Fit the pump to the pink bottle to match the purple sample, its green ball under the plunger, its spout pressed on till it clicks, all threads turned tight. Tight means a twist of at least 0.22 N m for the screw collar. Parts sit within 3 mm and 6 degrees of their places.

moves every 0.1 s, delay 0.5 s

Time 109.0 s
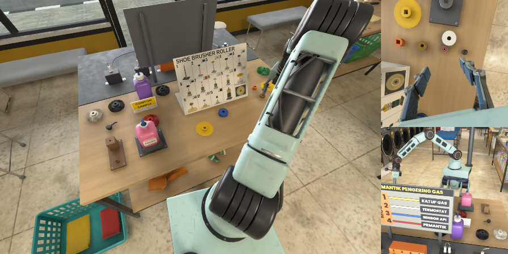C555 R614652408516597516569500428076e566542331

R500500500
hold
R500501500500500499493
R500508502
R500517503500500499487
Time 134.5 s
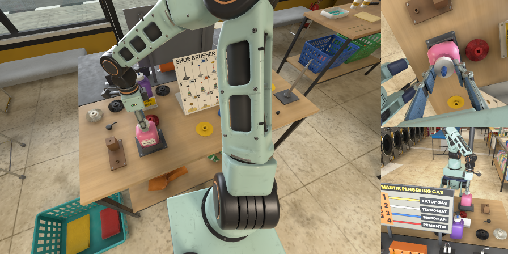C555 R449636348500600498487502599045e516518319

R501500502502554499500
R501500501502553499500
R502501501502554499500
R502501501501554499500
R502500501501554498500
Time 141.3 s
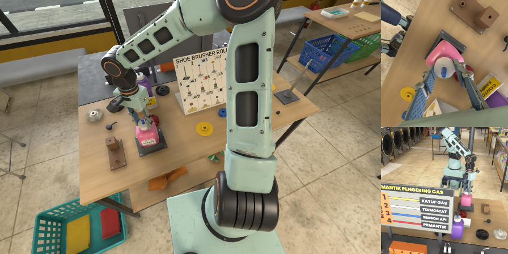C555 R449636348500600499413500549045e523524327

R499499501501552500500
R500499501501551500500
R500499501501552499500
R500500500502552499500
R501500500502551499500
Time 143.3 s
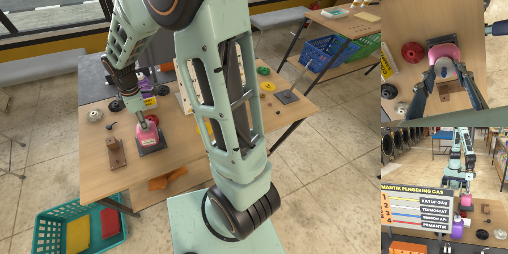C555 R449637348499600500531500405045e500512302

R500500500500489500500
hold
hold
hold
R500499500500500500515
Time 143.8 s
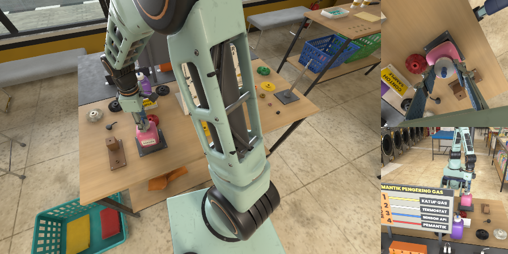C555 R449637348500600500510500401045e499512301

hold
hold
hold
R500498500
R500489500
R500478499
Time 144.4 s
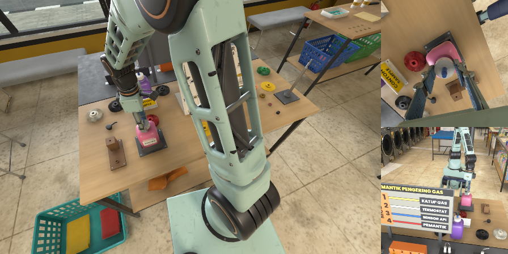C555 R449637348500600500514500401057e499512301

R500471499
R498470500500499500500
R489475500500496500500
R478485500500493500500
R465497505500490499500
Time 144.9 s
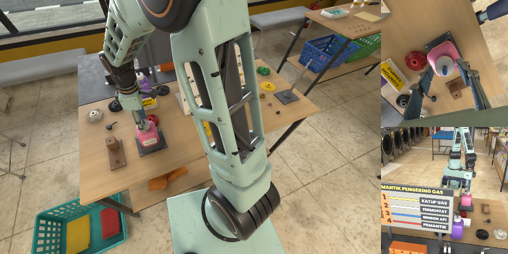C555 R449632348499600500514500401060e501510298

R458509510500488499500
R458522515500487500500
R463528518500487500500
R465529520500487500500
R463530519500487501500
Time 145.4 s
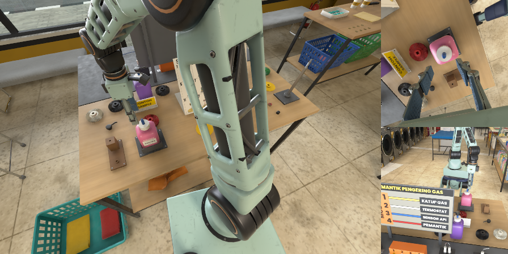C555 R440621349499600500524500403060e499510298

R462528517501487501500
R460527515501487501500
R458527515501487501500
R460528516501487501500
R464526516501488501500
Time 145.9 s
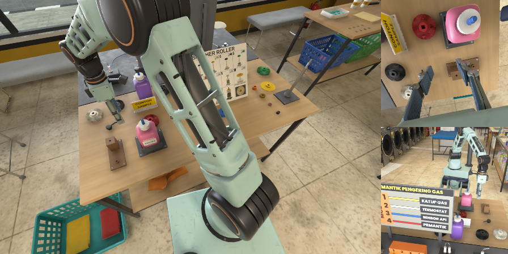C555 R418635358501600499547499412060e482527312

R469523515501490501500
R477517511500493501500
R485511507501495501500
R493505503
R498501500
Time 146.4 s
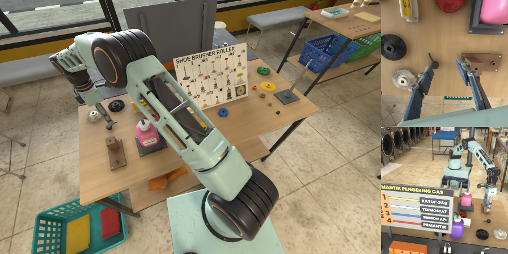C555 R397650366501600500567499426060e466552321

hold
hold
R500509501500500500493
R500518500499499500486
R500523500
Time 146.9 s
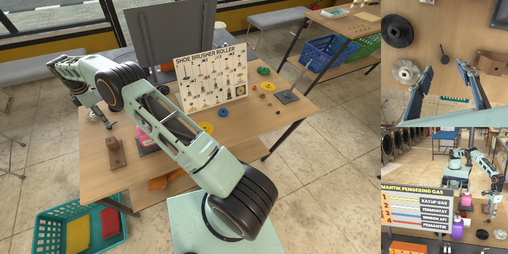C555 R390655369500600500573500432060e461564322

R500522500500499500500
R500521499
R500519500
R500516500
R500512500
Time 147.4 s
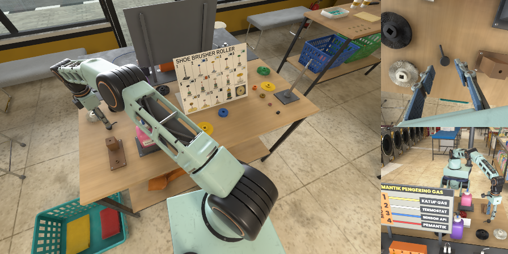C555 R390661370500600499573499432046e460568323

R500507500
hold
hold
R500499500500500500469
hold
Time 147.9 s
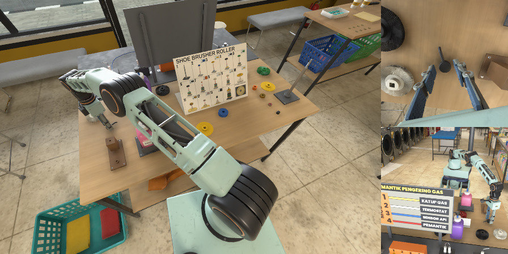C555 R390671369500600500574499433046e459573323

R500500500
hold
hold
hold
hold
hold
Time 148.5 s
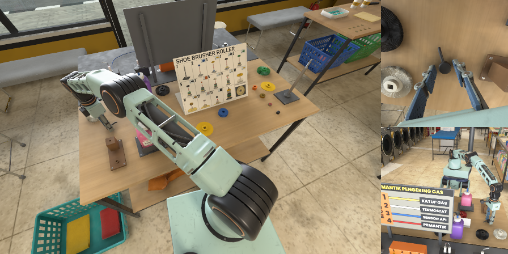C555 R390672369500600500574499433034e459573323

R501490500500495501500
R502479499500489501500
R506475497500480500500e511477503
R509478494500470499500
R513480494499466499500
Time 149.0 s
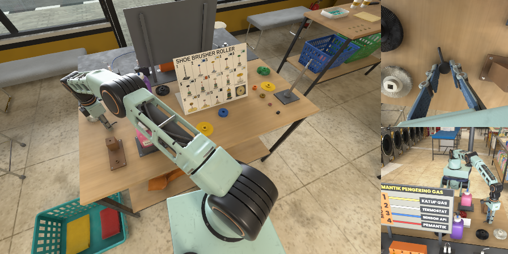C555 R390672369500600500574500433028e459573323

R515481492499465500500
R516483492499466499500
R516483492499466499500
R516483492499465499500
R518483492499465499500
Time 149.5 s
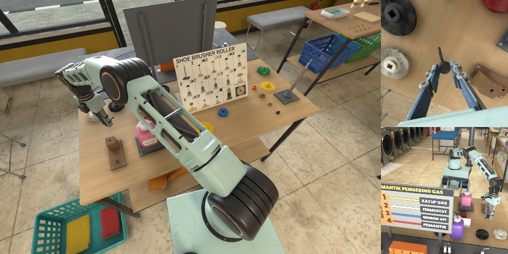C555 R394660367500600500596501470028e465560324

R517483492499465499500e521482505
R516484492499466499500
R517484492499466499500
R516482492499465500500
R515481493499465500500
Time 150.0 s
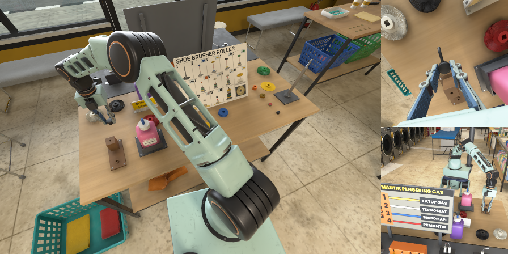C555 R403650363500600500593500536028e475546325

R516482493499465499500
R515483492499465499500
R515482492499465499500e520489501
R515481492499466499500e521490501
R515481493500466499500e520490500
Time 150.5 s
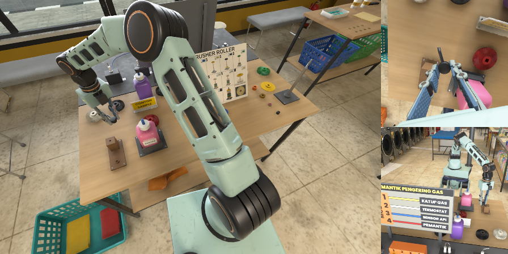C555 R412641359499600500551500586028e487537327

R515482492499465499500
R515482492499465499500
R516483492499466500500
R517483492499465500500
R518484492499465499500
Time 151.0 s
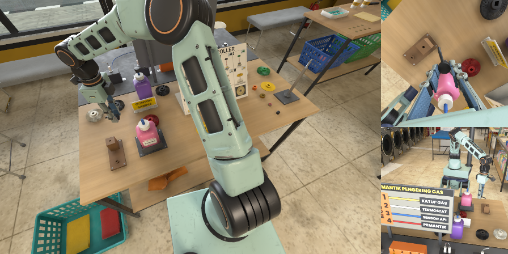C555 R420631354500600500488500599028e498530326

R518485492499465499500
R519487492499465499500e523496500
R521490493499465499500e525497501
R523494494499465499500e525497501
R523497494499466500500e525499501
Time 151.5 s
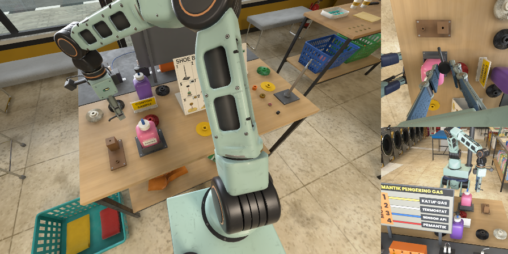C555 R429621350500600500429500570028e509524325

R524502495499466500500e525502503
R523506496499466499500e524505505
R518507498499472499500e518506506
R512506499500481499500e512505505
R506504499500490499500
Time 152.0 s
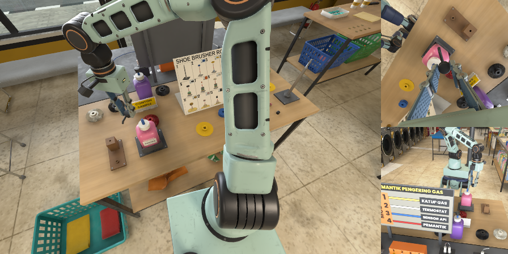C555 R441616346500600500401500511028e523522324

hold
hold
hold
R500503505499500501500
R499507510498500502500
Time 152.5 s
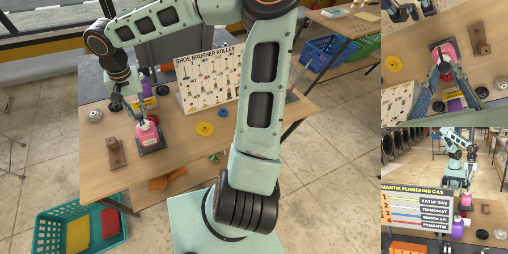C555 R450619345500600500406501467028e532524327

R499508509498500502500
R499506503
R500506500
R500507500
R500507501
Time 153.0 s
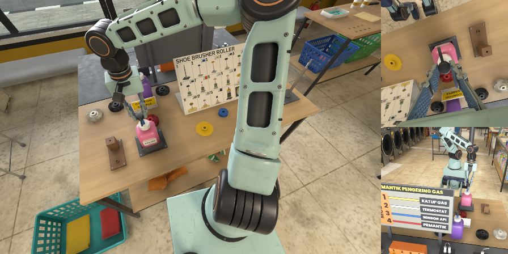C555 R449620347499600499406499466028e532526329

R500505500
R500503499
hold
hold
R500500500
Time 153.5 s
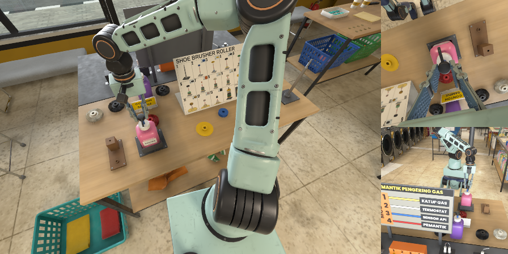C555 R449624348499600498406498466028e532528330

R500502500
R500505500
R500507500
R500509500
R500511501
R500514501
R500515500
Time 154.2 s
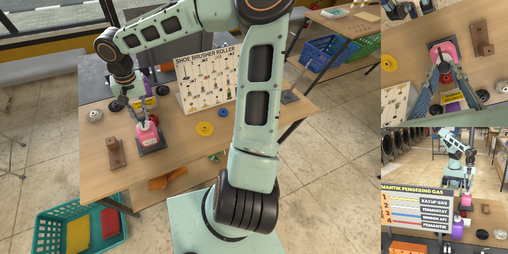C555 R449625348498600498406498466028e531528331

R500501501
hold
R500501500
hold
hold
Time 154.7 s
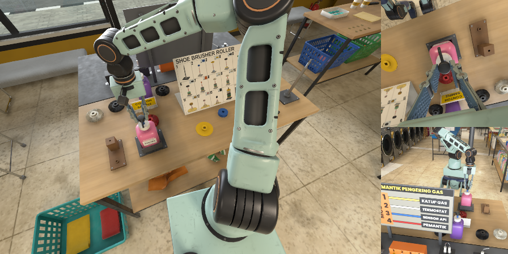C555 R448626349498600499406498466028e531528332

hold
R500501499500500500522
hold
hold
R500500500
hold
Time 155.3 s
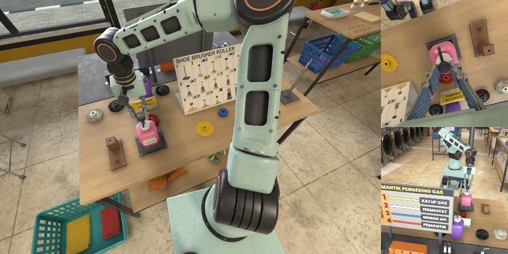C555 R449625348498600498406498466028e532528331

hold
R500496500500500500505
R500488500
R501478499500500500515
R503468497
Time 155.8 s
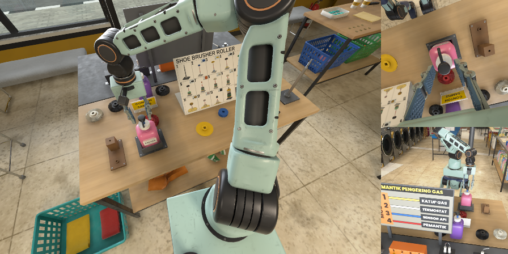C555 R449626348498600498406498466050e532528331

R508465492500500500518
R517470482
R523477475499500500515e524485477
R524483474e524488479
R521489479499500499506e520491481
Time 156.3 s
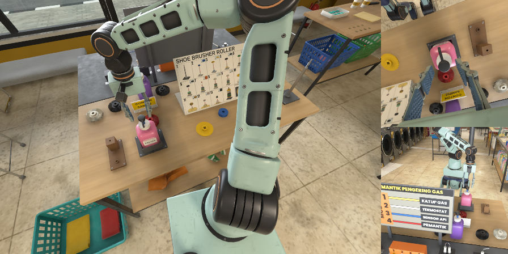C555 R449618348498600498406498466066e533524327

R515494484e513495487
R508496490
hold
R501500499
hold
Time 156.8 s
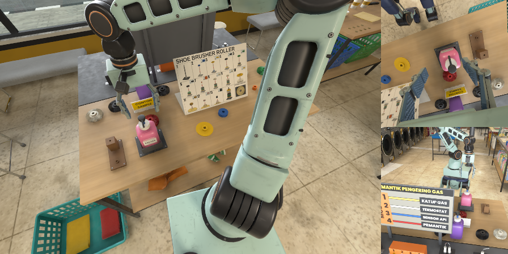C555 R459605337498600499406497466089e545517314

hold
hold
hold
hold
hold
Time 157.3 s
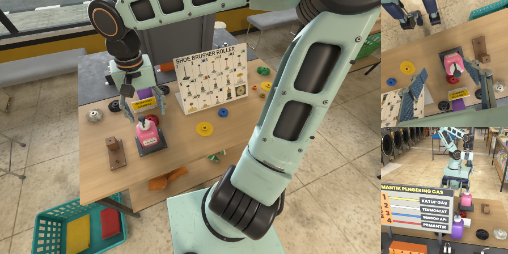C555 R463603333498600498406498466091e547516312

hold
hold
hold
hold
hold
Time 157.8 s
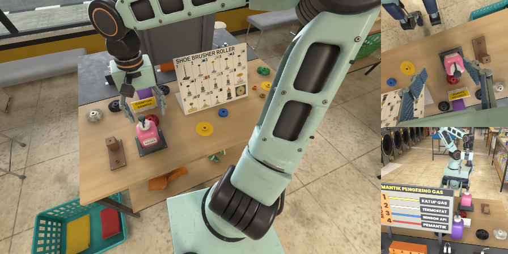C555 R463603333499600498406498466091e547516312

hold
hold
hold
hold
hold
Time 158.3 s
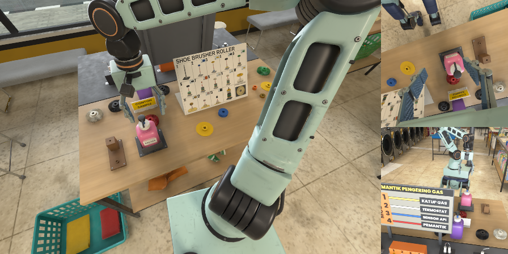C555 R463603333499600498406498466091e547516312

done
